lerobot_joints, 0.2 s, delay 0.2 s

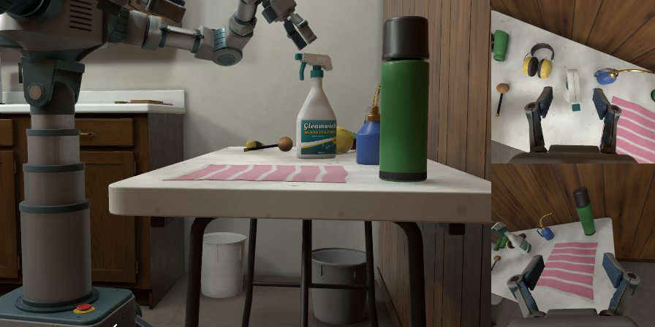R joints 35 112 -45 139 -4 -8 -61, 447 -329 1014, 83 41 -37, 31 -90 -30, 96. L joints 81 38 -54 109 -132 110 74, 585 222 1038, 57 18 -80, 39 -92 7, 70. Torso joints 286. Base. Camera 736 -1171 842, -22 97 -8, 98 22 0
{"right_j1.pos": 35.0, "right_j2.pos": 112.0, "right_j3.pos": -44.7, "right_j4.pos": 138.8, "right_j5.pos": -4.3, "right_j6.pos": -7.9, "right_j7.pos": -60.7, "right_grip.pos": 100, "left_j1.pos": 81.3, "left_j2.pos": 38.1, "left_j3.pos": -53.7, "left_j4.pos": 109.0, "left_j5.pos": -131.7, "left_j6.pos": 110.0, "left_j7.pos": 73.9, "left_grip.pos": 73, "t1.pos": 285.8, "forward.pos": 0.0, "left.pos": 0.0, "turn_left.pos": 0.0}

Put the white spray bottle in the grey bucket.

{"right_j1.pos": 35.0, "right_j2.pos": 112.1, "right_j3.pos": -44.7, "right_j4.pos": 138.9, "right_j5.pos": -4.2, "right_j6.pos": -7.9, "right_j7.pos": -60.7, "right_grip.pos": 100, "left_j1.pos": 87.8, "left_j2.pos": 33.0, "left_j3.pos": -60.7, "left_j4.pos": 100.6, "left_j5.pos": -128.7, "left_j6.pos": 115.3, "left_j7.pos": 82.6, "left_grip.pos": 68, "t1.pos": 285.7, "forward.pos": 0.2, "left.pos": 0.0, "turn_left.pos": 0.0}
